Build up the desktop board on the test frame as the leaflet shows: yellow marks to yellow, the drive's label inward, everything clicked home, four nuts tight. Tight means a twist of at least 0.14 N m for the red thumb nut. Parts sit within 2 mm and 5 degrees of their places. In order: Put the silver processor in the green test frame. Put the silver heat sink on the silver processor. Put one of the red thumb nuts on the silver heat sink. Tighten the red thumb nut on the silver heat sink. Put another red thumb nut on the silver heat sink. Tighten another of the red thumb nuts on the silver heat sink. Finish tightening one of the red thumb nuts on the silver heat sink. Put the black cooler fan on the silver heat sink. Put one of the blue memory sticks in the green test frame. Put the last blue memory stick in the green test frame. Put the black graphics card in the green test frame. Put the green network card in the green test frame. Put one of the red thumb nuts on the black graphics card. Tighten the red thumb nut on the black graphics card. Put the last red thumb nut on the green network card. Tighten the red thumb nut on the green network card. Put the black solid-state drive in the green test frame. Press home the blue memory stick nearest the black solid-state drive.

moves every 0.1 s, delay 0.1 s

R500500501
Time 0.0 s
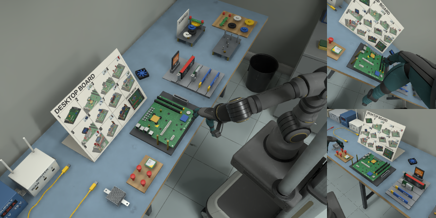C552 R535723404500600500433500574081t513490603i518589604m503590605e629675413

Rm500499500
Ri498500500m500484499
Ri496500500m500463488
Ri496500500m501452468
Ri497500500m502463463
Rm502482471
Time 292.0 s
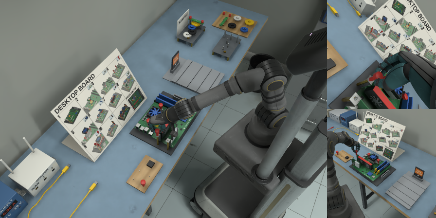C552 R492758422500600500409500542012t508528604i520551605m505553605e588678424

R500499502500532500500t510528487
R501499503500532500500
R501499503500533500500
R501499503500533500500t513528487i498487495m499485493
R502499503500532500500
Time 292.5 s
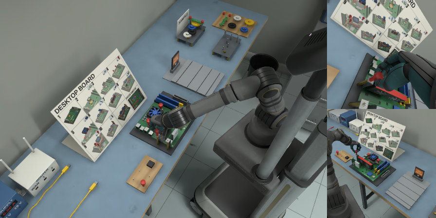C552 R492758422500600500434500575011t506528604i520550605m506554605e583681419

R502499502500525500500
Rt515528487
hold
Rt516528487i495487494
hold
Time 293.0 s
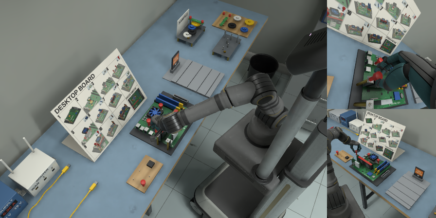C552 R492758422500600500455500590010t506529603i522549605m506553605e579684415

Rt517528486
Rt514525489i497488495m498487494
R502499502500500500500t507511497i499495498m499494498
R501499502500498500500t500499500i501500500m501500500
R501499502500486499500i500501500m501501500
R501499502500471499500t501498500i500502500m501502500
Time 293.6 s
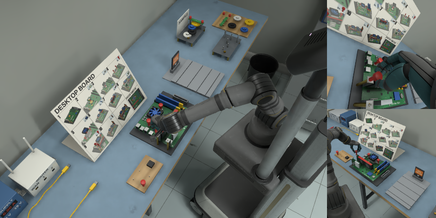C552 R492758422500600500455499589013t505527604i522551605m506554605e579684415

R501499501500458499500t501499500i499502500m500503500
R501499501500451500500t501496500i499504500m500505500
R501499500499448500500t504494500i499506500
R501499500499448500500t505495501i499505500m499502500
R500498501500459501500t505497501i499503500
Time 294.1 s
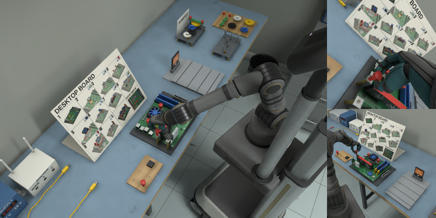C552 R492759422501600500414501551023t507522604i521557605m506559605e586679422

Rt504500500
hold
Rt502503500i500499500m500499500
Rt501504500i500495500m500495500
hold
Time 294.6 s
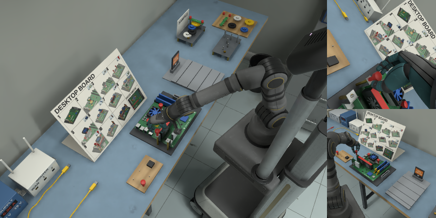C552 R492758422500600501403500525024t512522604i520558605m505558605e589678427

Rt500504500i500495500m500495500
Rt500503500i500495500m500495500
Rt500498500i500495500m500499500
Rt501507498i499496498m500497498
Rt502518494i498492497m500492496
R501500501t503525490i498489495m499489494
R501500501499507500500t502519493i499491497m499492496
